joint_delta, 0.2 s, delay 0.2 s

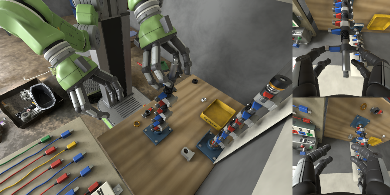R joints 43 -25 62 92 86 -131 -90, 469 -357 989, 62 24 -75, -37 93 0, 50, tips 19 -33 147, 18 33 147, -18 33 147, -18 -33 147. L joints -53 14 66 41 4 -112 -10, 548 -198 1057, 67 0 -74, 0 100 0, 79, tips 19 49 146, 18 -45 147, -18 -36 146, -18 36 146. Torso joints 695. Base. Camera 694 -448 1285, -46 48 -75, 68 73 5

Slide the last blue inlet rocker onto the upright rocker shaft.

R500500500500500500500501t500500500i500500500m500500500r500500500 L500490490503490519501485t500494500i501510500m500500500r500500500 B500500500
